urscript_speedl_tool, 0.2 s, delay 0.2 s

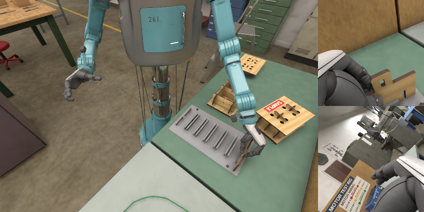R -274 360 421, 73 -16 -66, -66 4 -75, 96, tips 15 -12 123, 21 106 124, 4 106 125. L 357 644 297, -27 91 -31, -75 0 66, 2, tips 15 -37 124, 21 -54 125, 4 -55 125. Base. Camera 1587, -2 74 67, 100 2 0

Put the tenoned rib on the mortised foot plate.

speedl(in_tool([0.000, 0.000, 0.000, 0.00, 0.00, 0.00]), a=5) # right
rq_move(0) # right
set_thumb([0.000, 0.000, 0.000]) # right
set_index([0.000, 0.000, 0.000]) # right
set_middle([0.000, 0.000, 0.000]) # right
speedl(in_tool([0.005, 0.000, -0.011, 0.00, 0.00, 0.00]), a=5) # left
rq_move(255) # left
set_thumb([0.000, 0.000, 0.000]) # left
set_index([0.000, 0.000, 0.000]) # left
set_middle([0.000, 0.000, 0.000]) # left
set_base([0.000, 0.000, 0.00])
